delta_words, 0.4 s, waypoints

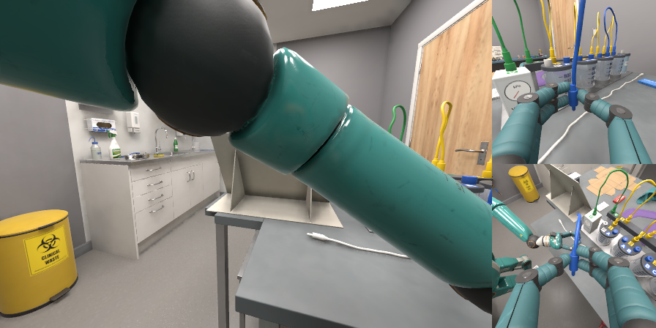R 499 -150 119, -42 71 56, 80 0 60, 6, tips 0 -12 144, 12 11 146, -12 12 146. L 411 123 269, 80 4 59, 59 9 -80, 7, tips 0 12 144, 12 -12 146, -12 -13 146. Base. Camera 241, 0 14 99, 100 0 0

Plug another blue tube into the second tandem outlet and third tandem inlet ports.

R right 0 close 6t500525486i500480490m500478490 L right 0 close 7t500474485i500521490m500521490 B525432466
